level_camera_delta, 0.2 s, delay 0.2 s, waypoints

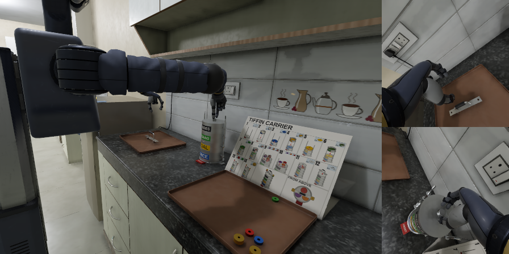R 131 174 1011, -1 100 -1, 26 1 97, 27, tips 15 25 125, 25 66 125, 4 68 125, -10 42 57, -22 41 52. L -221 189 1264, 14 99 10, -79 17 -59, 53, tips 15 -11 124, 23 -77 125, 6 -82 125, -10 -40 66, -21 -39 60. Base. Camera 426, 1 23 97, 100 -4 0

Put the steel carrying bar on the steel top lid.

R504474486500500500507t500497500i500504500m500503500r500498504l500498505 L485548513500500500483t500489500i500506500m500508500r500500500l500500500 B500500500
